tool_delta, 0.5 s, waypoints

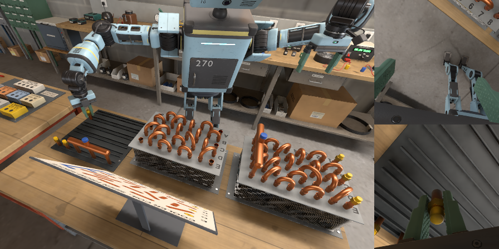R -498 600 714, 0 100 -1, 76 0 65, 19. L 508 265 637, 0 100 0, -100 0 -4, 110. Base. Camera 705, 3 67 74, 100 -5 0

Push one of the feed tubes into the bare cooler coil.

R339567404500500500482 L500500499500500500500 B500500500
